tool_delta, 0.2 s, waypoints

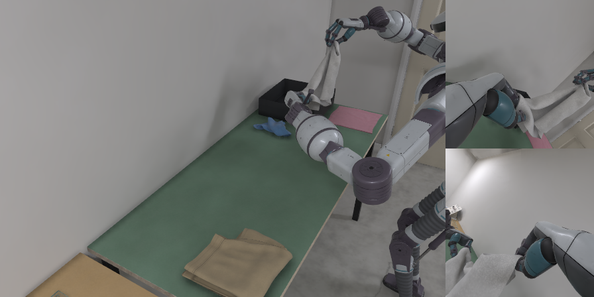R 501 561 1849, -62 78 -10, -77 -63 -12, 0, tips 19 48 152, 31 64 155, 5 61 153. L 365 746 1636, 69 29 66, 68 6 -73, 0, tips 23 -48 153, 30 -64 155, 6 -62 153. Base. Camera 1905, -1 52 85, 100 2 0

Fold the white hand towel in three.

R488477514506498501500t506535484i497474487m501492496 L521506469501491505501t504464483i498526488m501509496 B500500500
